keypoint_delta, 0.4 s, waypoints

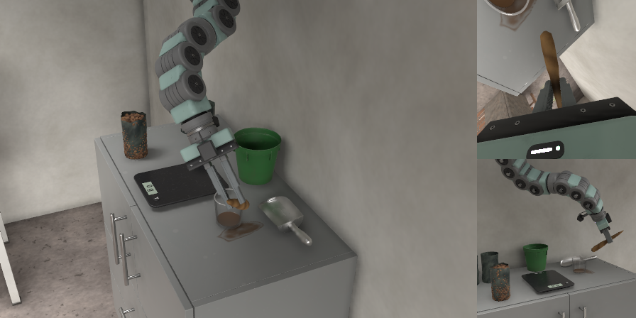R 5 685 996, 45 78 -43, 89 -45 11, 17. Camera 850, 1 51 86, 100 -2 0

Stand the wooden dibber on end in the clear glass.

R492492544558454486523472498
